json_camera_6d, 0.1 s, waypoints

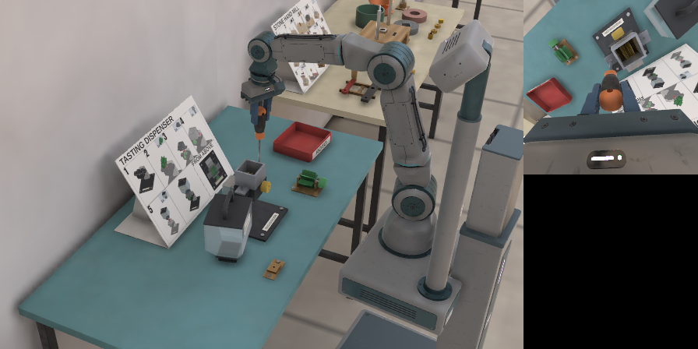R -4 -162 1986, -5 80 60, -80 33 -50, 31. Base. Camera 2092, 0 -82 -57
{"arm": {"position": [-0.004, -0.162, 1.986], "rotation": [0.597, 0.503, -0.625, -0.801, 0.328, -0.501], "gripper": 0.031}, "base": [0.000, 0.000, 0.000]}

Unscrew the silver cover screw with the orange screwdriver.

{"arm": {"position": [-0.006, -0.161, 1.986], "rotation": [-0.319, 0.573, -0.755, -0.948, -0.193, 0.254], "gripper": 0.022}, "base": [0.000, 0.000, -0.001]}
